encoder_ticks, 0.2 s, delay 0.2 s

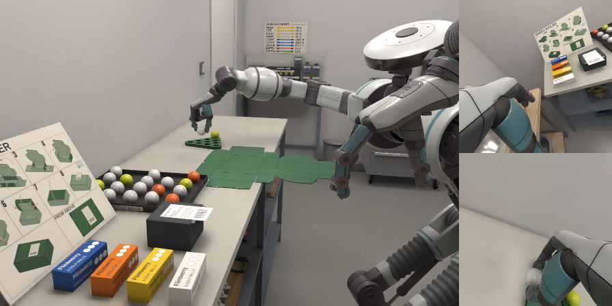R joints 122 89 -77 102 61 -78 57, 674 -692 102, 1 0 -100, 73 -68 0, 21, tips 22 30 153, 22 87 154, 9 56 78. L joints 34 80 47 121 88 -100 24, 518 521 277, 0 0 -100, -100 0 0, 119, tips 21 14 152, 30 -130 154, 6 -130 154. Torso joints 287. Base. Camera 862 1070 494, -17 -95 -28, -98 18 1
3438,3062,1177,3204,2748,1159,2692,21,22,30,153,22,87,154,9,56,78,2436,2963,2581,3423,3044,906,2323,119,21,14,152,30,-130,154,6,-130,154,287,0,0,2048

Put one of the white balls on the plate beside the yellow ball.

3409,3151,1186,3174,2795,1237,2584,5,22,39,151,24,77,152,9,56,78,2436,2964,2581,3423,3044,906,2323,119,21,14,152,30,-130,154,6,-130,154,287,0,0,2048
